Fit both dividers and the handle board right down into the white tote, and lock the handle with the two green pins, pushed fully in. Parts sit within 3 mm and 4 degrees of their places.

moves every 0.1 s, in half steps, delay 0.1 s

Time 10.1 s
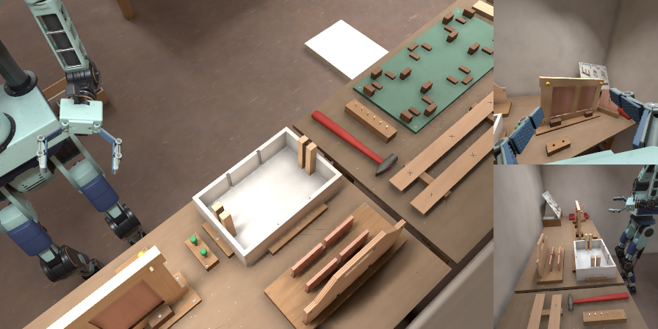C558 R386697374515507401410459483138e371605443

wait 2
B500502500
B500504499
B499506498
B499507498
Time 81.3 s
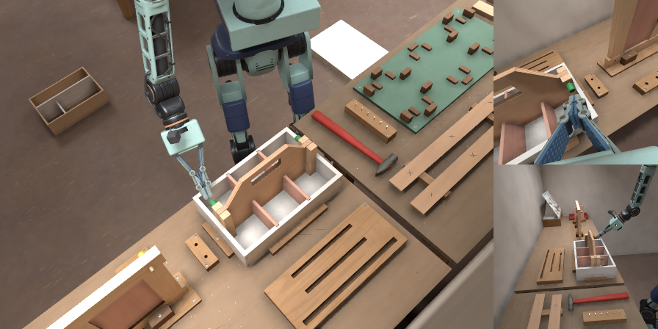C558 R449741382530568433408500460000e446610454

hold
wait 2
R501500498
R500500494
R501502492
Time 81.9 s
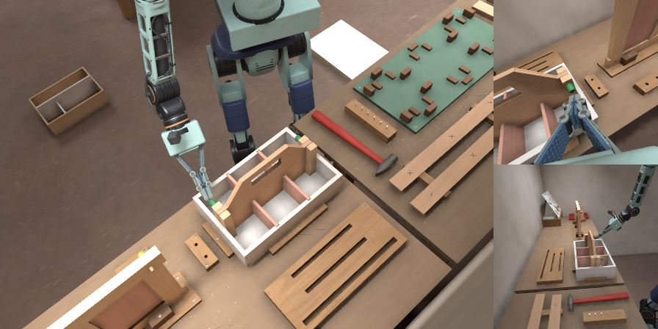C558 R450741382529568433408500460000e446611454

R502502490
R502500490
R504500491
R505500493
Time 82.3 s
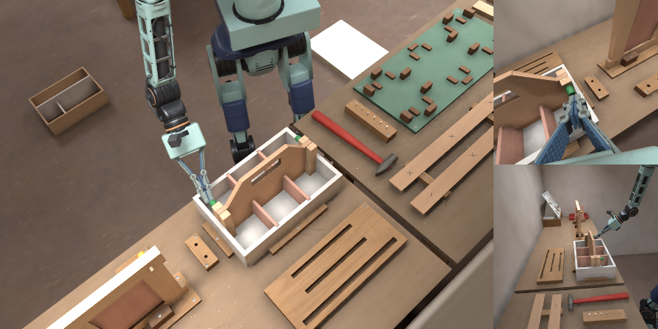C558 R450741380529568433408500460000e446611453

R506500491
R508500490
R500500500500500500500
R500500500
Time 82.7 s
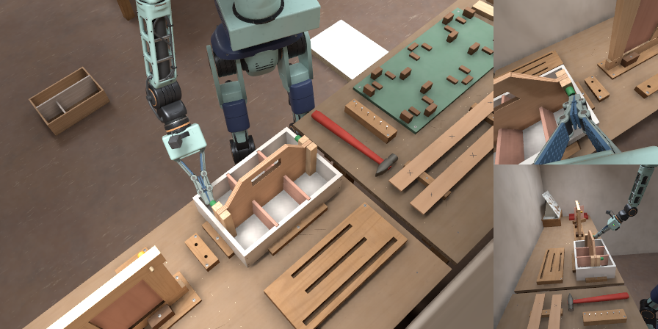C558 R450741379529569433408500460000e447611453

hold
hold
hold
hold
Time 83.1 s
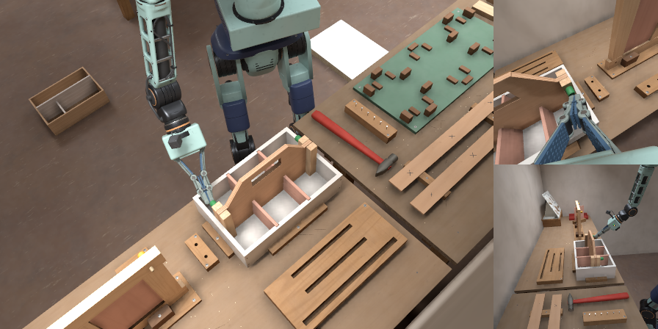C558 R450741379529569433408500460000e447611453

R500500500
R497494507
R491486516500500500535
R484470528
R484454541
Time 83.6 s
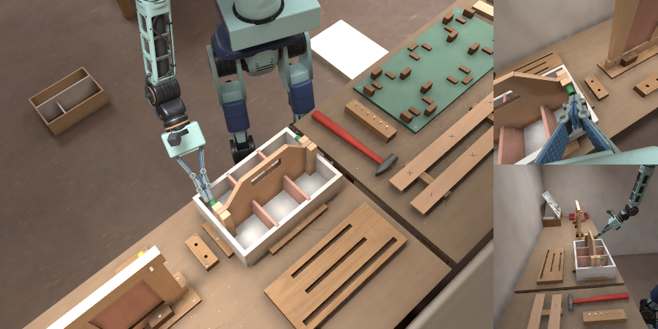C558 R449740381529569433408500460000e447610454

R488430547
R491414548
R492416546
R495428539
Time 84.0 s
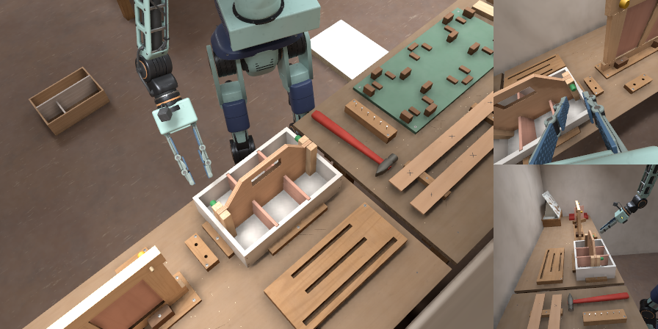C558 R446726390529568433408500461035e451598465

R496450526
R498470516
hold
R500496500
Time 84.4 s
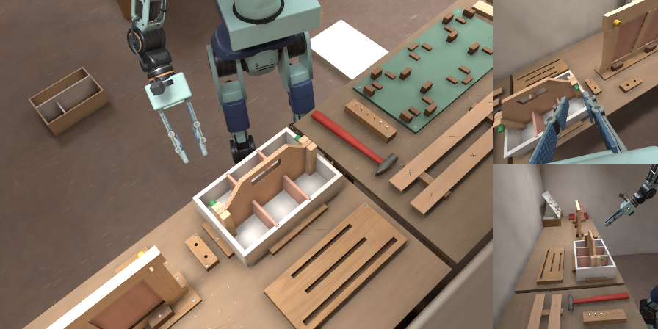C558 R445714397529569433408500461035e457590475

hold
R500500500
hold
hold
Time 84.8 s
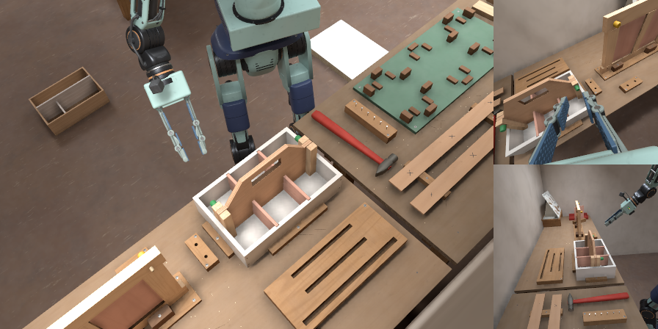C558 R445713397529569433408500460035e457590475

hold
hold
hold
hold
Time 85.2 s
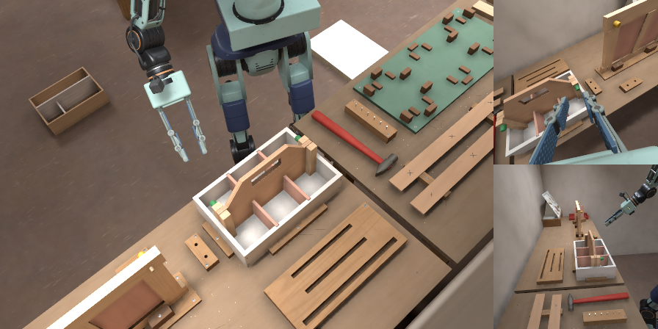C558 R445713397529569433408500460035e457590475

hold
hold
hold
hold
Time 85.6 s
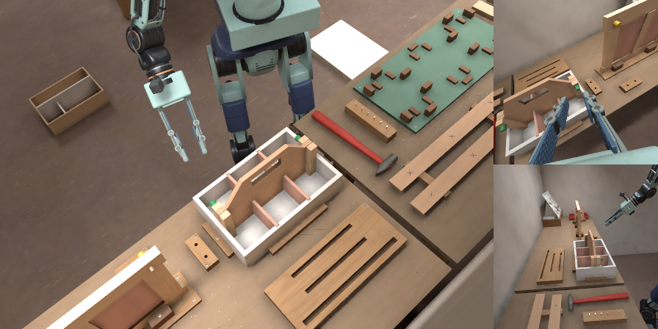C558 R445713397529569433408500460035e457590475

done
